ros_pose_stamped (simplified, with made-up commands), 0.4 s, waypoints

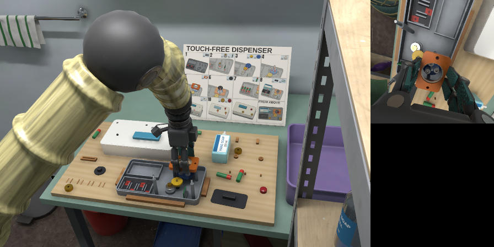R 580 -619 103, 0 0 -100, 98 -18 0, 57. Base. Camera -253 -736 866, 80 10 -59, 6 -99 -8
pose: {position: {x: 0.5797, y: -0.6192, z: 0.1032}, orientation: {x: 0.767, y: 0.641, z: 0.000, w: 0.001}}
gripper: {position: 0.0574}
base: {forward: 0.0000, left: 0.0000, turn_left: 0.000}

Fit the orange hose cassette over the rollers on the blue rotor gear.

pose: {position: {x: 0.5791, y: -0.6195, z: 0.0978}, orientation: {x: 0.768, y: 0.641, z: 0.000, w: 0.000}}
gripper: {position: 0.0456}
base: {forward: -0.0001, left: 0.0000, turn_left: 0.000}
